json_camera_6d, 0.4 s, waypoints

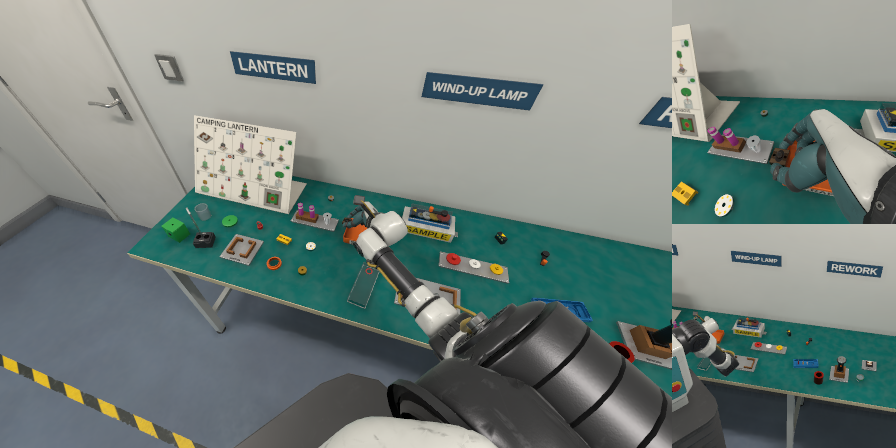R 40 -12 895, -64 30 71, 37 -69 62, 12, tips 15 28 124, 15 65 125, 7 44 65, -10 42 58, -22 41 53. Base. Head -34 47. Camera 758, 0 -67 -74
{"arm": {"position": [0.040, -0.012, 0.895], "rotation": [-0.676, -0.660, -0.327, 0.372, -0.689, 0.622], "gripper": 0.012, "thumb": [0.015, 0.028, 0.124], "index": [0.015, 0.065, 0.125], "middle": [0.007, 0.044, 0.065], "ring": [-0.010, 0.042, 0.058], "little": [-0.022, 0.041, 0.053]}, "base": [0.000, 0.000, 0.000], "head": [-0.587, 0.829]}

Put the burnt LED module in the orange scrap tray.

{"arm": {"position": [0.067, -0.014, 0.943], "rotation": [-0.660, -0.702, -0.266, 0.459, -0.658, 0.597], "gripper": 0.000, "thumb": [0.017, 0.039, 0.121], "index": [0.017, 0.054, 0.122], "middle": [0.007, 0.045, 0.063], "ring": [-0.011, 0.043, 0.057], "little": [-0.021, 0.042, 0.051]}, "base": [0.000, 0.000, 0.000], "head": [-0.587, 0.829]}
